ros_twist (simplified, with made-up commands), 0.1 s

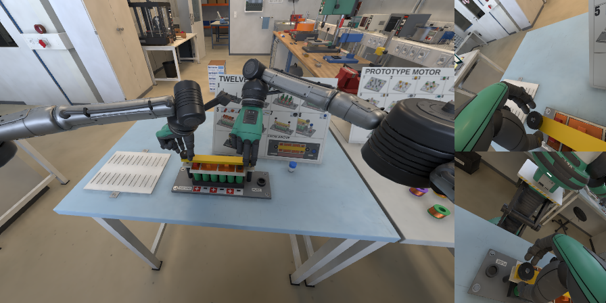R 493 -22 124, 1 -2 -100, -99 17 -1, 37, tips 15 21 124, 24 73 125, 6 73 125, -10 40 66, -22 39 60. L 489 177 126, 0 1 -100, -65 -76 0, 39, tips 15 -19 124, 24 -74 125, 6 -72 125, -10 -40 66, -21 -39 60. Base. Head 6 35. Camera 143 9 451, 74 8 -67, 10 -99 -1

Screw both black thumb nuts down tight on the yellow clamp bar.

right_twist: {linear: {x: 0.000, y: 0.000, z: 0.000}, angular: {x: 0.00, y: 0.00, z: 0.00}}
right_gripper: {position: 0.030}
right_thumb: {thumb_x: 0.001, thumb_y: 0.019, thumb_z: 0.000}
right_index: {index_x: 0.000, index_y: -0.020, index_z: 0.000}
right_middle: {middle_x: 0.000, middle_y: -0.021, middle_z: 0.000}
right_ring: {ring_x: 0.000, ring_y: 0.000, ring_z: 0.000}
right_little: {little_x: 0.000, little_y: 0.000, little_z: 0.000}
left_twist: {linear: {x: 0.000, y: 0.000, z: 0.000}, angular: {x: 0.00, y: 0.00, z: 0.00}}
left_gripper: {position: 0.032}
left_thumb: {thumb_x: 0.001, thumb_y: -0.015, thumb_z: 0.000}
left_index: {index_x: 0.000, index_y: 0.015, index_z: 0.000}
left_middle: {middle_x: 0.000, middle_y: 0.019, middle_z: 0.000}
left_ring: {ring_x: 0.000, ring_y: 0.000, ring_z: 0.000}
left_little: {little_x: 0.000, little_y: 0.000, little_z: 0.000}
cmd_vel: {linear: {x: 0.000, y: 0.000}, angular: {z: 0.00}}
head: {pan: 0.00, tilt: 0.00}
